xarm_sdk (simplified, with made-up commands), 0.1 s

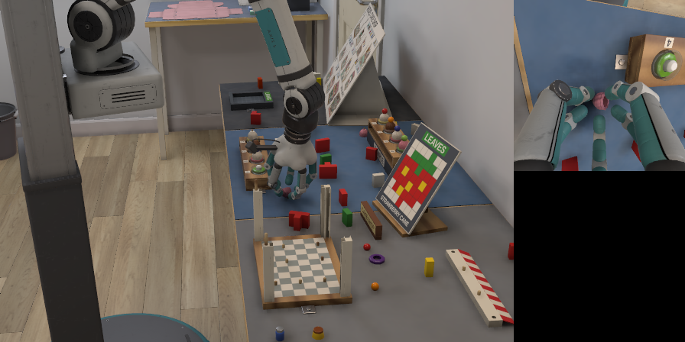R 420 -196 31, -4 30 -95, 91 40 9, 34, tips 0 -25 146, 24 -7 147, 15 20 147, -15 20 147, -24 -8 147. Base. Camera -121 -1567 756, 29 86 -42, 94 -33 -3
arm.set_servo_cartesian([420.1, -195.8, 30.6, 174.8, -16.7, 115.1])
arm.set_gripper_position(182)
arm.move_thumb(0.0, -24.7, 146.4)
arm.move_index(24.1, -7.5, 146.8)
arm.move_middle(14.7, 20.3, 146.8)
arm.move_ring(-14.6, 20.1, 146.8)
arm.move_little(-24.2, -8.0, 146.7)
base.move(0.0, 0.0, 0.0)

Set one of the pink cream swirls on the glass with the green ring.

arm.set_servo_cartesian([419.4, -192.9, 23.8, 174.7, -16.6, 115.1])
arm.set_gripper_position(183)
arm.move_thumb(0.0, -25.1, 146.2)
arm.move_index(23.7, -7.4, 146.1)
arm.move_middle(14.4, 20.0, 146.0)
arm.move_ring(-14.8, 20.3, 146.7)
arm.move_little(-23.8, -7.9, 145.9)
base.move(0.0, -0.1, 0.0)
